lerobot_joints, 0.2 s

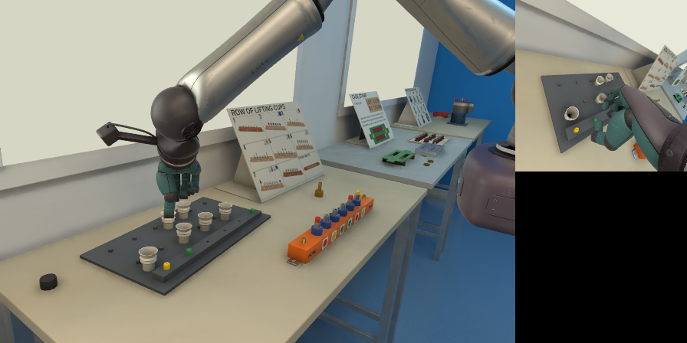R joints -30 61 12 72 120 -58 -60, 605 270 129, 2 -1 -100, 70 -71 2, 12, tips 18 28 107, 18 66 107, 6 44 74, -10 40 66, -21 39 60. Torso joints 844. Base. Camera 129 728 418, 51 -81 -29, -84 -55 6
{"j1.pos": -29.8, "j2.pos": 61.1, "j3.pos": 12.2, "j4.pos": 72.0, "j5.pos": 119.5, "j6.pos": -58.4, "j7.pos": -60.3, "grip.pos": 12, "thumb_x.pos": 17.8, "thumb_y.pos": 28.1, "thumb_z.pos": 106.7, "index_x.pos": 17.6, "index_y.pos": 65.7, "index_z.pos": 107.5, "middle_x.pos": 6.3, "middle_y.pos": 43.8, "middle_z.pos": 73.9, "ring_x.pos": -9.7, "ring_y.pos": 40.1, "ring_z.pos": 65.9, "little_x.pos": -21.3, "little_y.pos": 39.2, "little_z.pos": 59.6, "t1.pos": 844.0, "forward.pos": 0.0, "left.pos": 0.0, "turn_left.pos": 0.0}

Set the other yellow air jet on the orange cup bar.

{"j1.pos": -29.9, "j2.pos": 61.6, "j3.pos": 14.7, "j4.pos": 71.5, "j5.pos": 118.5, "j6.pos": -59.5, "j7.pos": -61.6, "grip.pos": 13, "thumb_x.pos": 17.7, "thumb_y.pos": 27.4, "thumb_z.pos": 106.6, "index_x.pos": 17.3, "index_y.pos": 65.9, "index_z.pos": 107.3, "middle_x.pos": 6.2, "middle_y.pos": 44.0, "middle_z.pos": 73.4, "ring_x.pos": -9.8, "ring_y.pos": 39.7, "ring_z.pos": 65.6, "little_x.pos": -21.6, "little_y.pos": 39.7, "little_z.pos": 58.9, "t1.pos": 843.5, "forward.pos": 0.0, "left.pos": 0.0, "turn_left.pos": 0.0}
